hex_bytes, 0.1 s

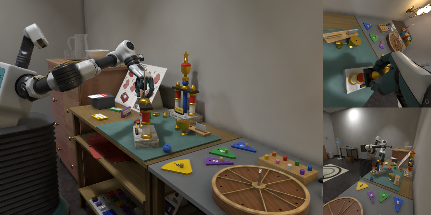R -82 292 1270, -9 99 -13, 86 0 -52, 31, tips 15 24 124, 24 70 125, 7 70 125, -10 41 65, -21 40 59. Base. Camera 1210, 0 27 96, 100 0 0

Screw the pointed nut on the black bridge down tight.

800800800800800800ADB8008008008008008008008008008008008007FA7F280A800800800
